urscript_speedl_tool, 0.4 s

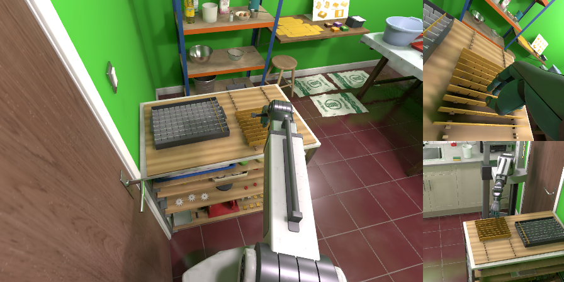R 247 687 678, 1 100 6, 13 -6 99, 8, tips 15 36 122, 24 59 122, 7 59 123, -8 31 78, -18 32 70. Base. Head -10 50. Camera 1673, 0 77 64, 100 0 0

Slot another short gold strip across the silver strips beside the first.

speedl(in_tool([-0.123, -0.057, 0.008, -0.01, 0.05, -0.66]), a=5)
rq_move(234)
set_thumb([0.000, 0.000, 0.000])
set_index([0.000, 0.000, 0.000])
set_middle([0.000, 0.000, 0.000])
set_ring([0.000, 0.000, 0.000])
set_little([0.000, 0.000, 0.000])
set_base([0.000, 0.000, 0.000])
set_head([0.00, 0.00])
